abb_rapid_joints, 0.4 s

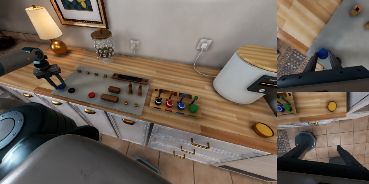R joints 157 78 -130 129 -64 103 -131, 370 -423 1227, 0 0 -100, 0 -100 0, 128. L joints 99 107 -109 86 -92 80 -141, 279 804 952, 0 0 -100, 86 -50 0, 44. Torso joints 783. Base. Head 30 50. Camera 119 40 1504, 56 32 -77, 50 -87 0
T_ROB_R: MoveAbsJ [157.4,77.6,-130.2,128.8,-63.7,102.7,-130.6], vmax, fine, tool0;
T_ROB_R: g_MoveTo 128.0;
T_ROB_L: MoveAbsJ [98.8,106.8,-108.6,85.9,-91.6,79.6,-140.7], vmax, fine, tool0;
T_ROB_L: g_MoveTo 44.5;
Set_torso [783.0];
Set_base [0.0,0.0,0.0];
Set_head [30.0,49.9];

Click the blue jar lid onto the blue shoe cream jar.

T_ROB_R: MoveAbsJ [157.4,77.5,-130.2,128.8,-63.6,102.7,-130.7], vmax, fine, tool0;
T_ROB_L: MoveAbsJ [100.0,107.7,-103.3,99.2,-93.4,86.8,-128.3], vmax, fine, tool0;
T_ROB_L: g_MoveTo 34.5;
